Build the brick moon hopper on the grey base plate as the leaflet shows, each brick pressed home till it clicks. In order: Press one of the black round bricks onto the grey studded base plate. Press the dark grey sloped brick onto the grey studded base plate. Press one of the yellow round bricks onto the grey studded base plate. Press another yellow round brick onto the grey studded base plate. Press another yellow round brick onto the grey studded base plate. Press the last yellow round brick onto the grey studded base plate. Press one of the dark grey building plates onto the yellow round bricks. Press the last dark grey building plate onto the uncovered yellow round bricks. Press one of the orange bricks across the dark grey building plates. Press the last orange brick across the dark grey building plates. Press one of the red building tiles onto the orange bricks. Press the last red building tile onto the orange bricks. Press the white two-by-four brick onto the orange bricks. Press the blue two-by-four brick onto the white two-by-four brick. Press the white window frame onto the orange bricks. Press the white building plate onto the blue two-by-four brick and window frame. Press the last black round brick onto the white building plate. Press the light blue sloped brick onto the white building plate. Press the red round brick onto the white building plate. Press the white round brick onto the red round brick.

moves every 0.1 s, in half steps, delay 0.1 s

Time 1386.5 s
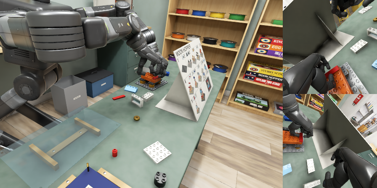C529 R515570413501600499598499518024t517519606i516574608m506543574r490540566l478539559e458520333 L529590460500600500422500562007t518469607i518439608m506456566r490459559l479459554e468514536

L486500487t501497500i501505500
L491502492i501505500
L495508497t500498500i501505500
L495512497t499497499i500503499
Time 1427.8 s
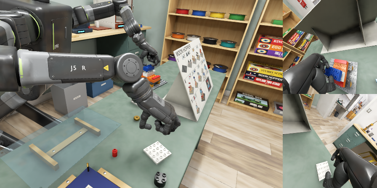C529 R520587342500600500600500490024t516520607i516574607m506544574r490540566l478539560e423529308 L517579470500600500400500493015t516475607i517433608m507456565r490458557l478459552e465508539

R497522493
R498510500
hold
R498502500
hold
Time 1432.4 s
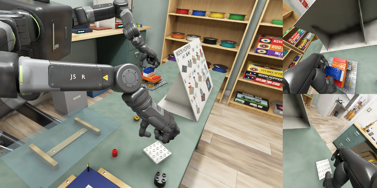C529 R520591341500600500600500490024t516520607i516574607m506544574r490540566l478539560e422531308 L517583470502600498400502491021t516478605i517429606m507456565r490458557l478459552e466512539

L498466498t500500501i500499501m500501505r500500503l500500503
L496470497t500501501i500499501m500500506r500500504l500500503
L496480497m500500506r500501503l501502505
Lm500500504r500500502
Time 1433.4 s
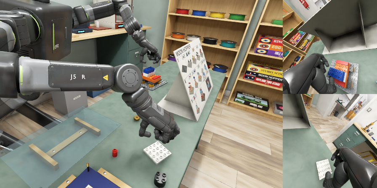C529 R520591341500600500600500490024t516520607i516574607m506544574r490540566l478539560e422531308 L517576470502600498400502491022t516479606i517428607m507457574r490459565l478461559e464507540

Lt503516516i498480516r500501501
Lt501526515i499474513
Lt498527508i501480506
Li501491501
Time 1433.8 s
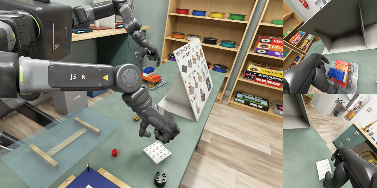C529 R520591341500600500600500490024t516520607i516574607m506544574r490540566l478539560e422531308 L517576470502600498400502491055t518500623i514402625m507457574r490459566l478461559e464507540

Li501495499
Li500497499
Lt499501500
hold
L497500493t500490501i500505501
L494500487500504500500t500488502i500511502
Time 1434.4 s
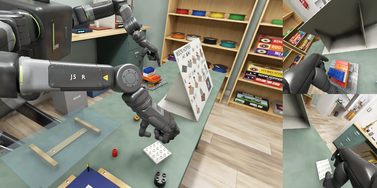C529 R520591341500600500600500490024t516520607i516574607m506544574r490540566l478539560e422531308 L517576470502600498400502491072t515513623i515394624m507457574r490459566l478461559e464507540

L489502463500514500500t500493501
L481502429500526500500i500507500
L473502397502538500500e529500449
Re519496506 L468500373502548500500e530498432
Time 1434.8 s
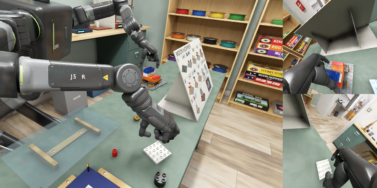C529 R520591341500600500600500490024t516520607i516574607m506544574r490540566l478539560e422531308 L515576463502600498400502500057t515503625i515406626m507457574r490459566l478461559e466508536

L462500360502552500500t500499499e533502427
L461498356500554500500e530504420
L461504358500554500500t500497500e526508418
L464502360500554500500
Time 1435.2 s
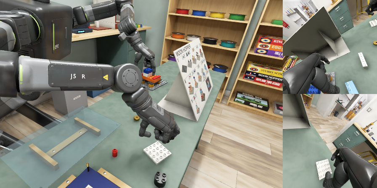C529 R520591341500600500600500490024t516520607i516574607m506544574r490540566l478539560e423530308 L509576437501600499406501534055t515502624i515407625m507457574r490459566l478461559e473506520

R498502500 L469504378500546500500
L474510403500536500500t500499500
L485522442500522500500
L491540472500512500500
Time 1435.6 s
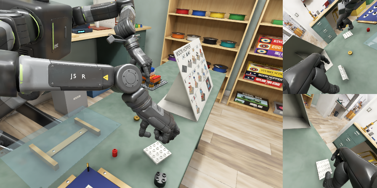C529 R520591341500600500600500490024t516520607i516574607m506544574r490540566l478539560e423530308 L503576412500600500422500562053t515500624i515407625m507457574r490459566l478461559e477509503

L496544491e507526497
L496536497
L498520498
hold
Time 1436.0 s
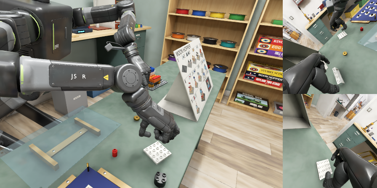C529 R520591341500600500600500490024t516520607i516574607m506544574r490540566l478539560e423531308 L502584409500600500425500566052t515500624i515407625m507457574r490459566l478461559e478513500

hold
hold
hold
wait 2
L498510502500502500500
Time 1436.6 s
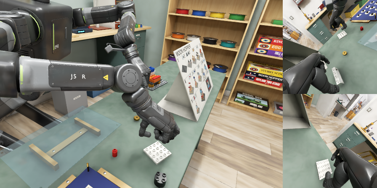C529 R520591341500600500600500490024t516520607i516574607m506544574r490540566l478539560e423530308 L502585409500600500425500566052t515500624i515407625m507457574r490459566l478461559e478513500

L499518504
L501530504500502500500
L502534502500502500500
L500536500
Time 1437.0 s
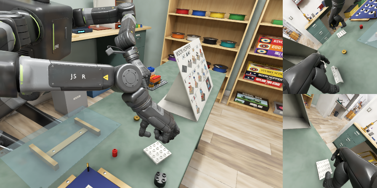C529 R520591341500600500600500490024t516520607i516574607m506544574r490540566l478539560e423530308 L503588410500600500426500567052t515500624i515407625m507457574r490459566l478461559e479515500

L498532500t500498500i500505500
L496526499t500495500i500507500
L496516499i500507500
L496510497t500496500i500507500
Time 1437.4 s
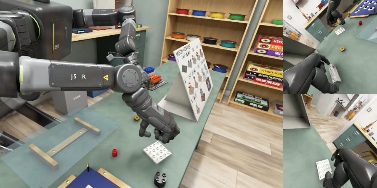C529 R520591341500600500600500490024t516520607i516574607m506544574r490540566l478539560e423530308 L503594410500600500426500568047t515497624i515413625m507457574r490459566l478461559e479520500

Lt500496500i500506500
L498502498t500496500i500506500
Lt499500500i500501500
Lt500496500i500505500
Lt500491500i500509500m500500497r500500497l501500497
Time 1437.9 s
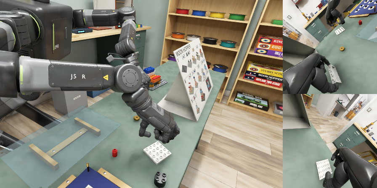C529 R520591341500600500600500490024t516520607i516574607m506544574r490540566l478539560e423530308 L503595410500600500426500568042t515494624i515418625m507457574r490459566l478461559e479521500

Lt501488500i501512499
L498496500t501488500m500500497r500500497
L498488500t501487500i501512499m500500497r500500497l501500498e498488508
L501466506500494500500m500500497l501500498e496472511
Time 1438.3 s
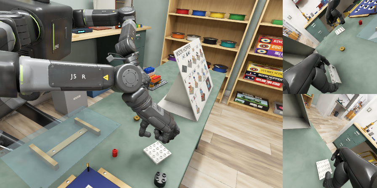C529 R520591341500600500600500490024t516520607i516574607m506544574r490540566l478539560e423530308 L503594410500600500426500568040t515493624i515420625m507457571r490460563l479461557e479521500

L505438517500484500500m500500497r500500497l500500498
L511420535500468500500m500500497r500500497l500500498
L520418555502452500500
L527436571502438500500m500500497r500499497l500499498e485454534
